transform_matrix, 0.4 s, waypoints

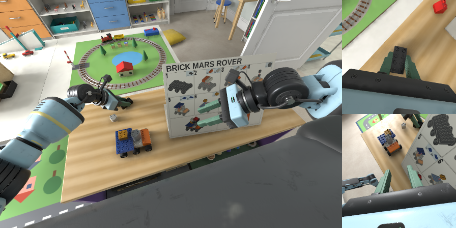R 379 -188 185, 30 67 -68, 91 -42 -1, 41. L 665 63 20, 30 -58 -76, -89 -46 0, 31. Base. Camera 180 -22 545, 54 -17 -82, -30 -95 0
right matrix: 0.291 0.908 0.302 0.379 0.614 -0.419 0.669 -0.188 0.734 -0.009 -0.679 0.185; gripper: 0.041
left matrix: 0.351 -0.888 0.296 0.665 -0.677 -0.459 -0.575 0.063 0.647 0.002 -0.763 0.020; gripper: 0.031
base: 0.000 0.000 0.000

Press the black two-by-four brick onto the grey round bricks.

left matrix: 0.352 -0.888 0.297 0.665 -0.677 -0.460 -0.574 0.063 0.646 0.001 -0.763 0.045; gripper: 0.000
